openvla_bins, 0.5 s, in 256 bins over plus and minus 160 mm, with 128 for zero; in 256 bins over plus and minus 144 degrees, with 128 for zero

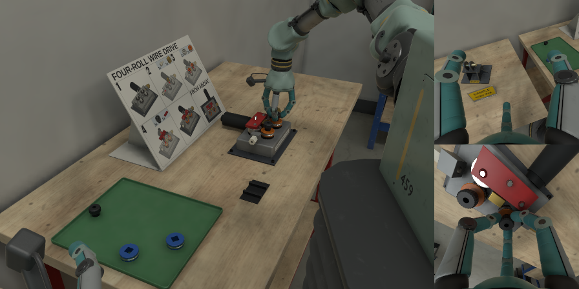R 184 -93 1200, -1 86 51, 32 -48 81, 21, tips 0 -19 146, 18 6 146, -14 11 146. L -175 166 343, -67 11 74, 46 -72 52, 142, tips 0 82 147, 71 -41 147, -71 -41 147. Base. Camera 624, 0 -86 -51

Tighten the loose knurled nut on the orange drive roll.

128 125 127 128 128 128 65 128 116 130 140 134 131 117 136 131 128 128 128 128 128 128 255 128 128 128 128 128 128 128 128 128 128 128 128
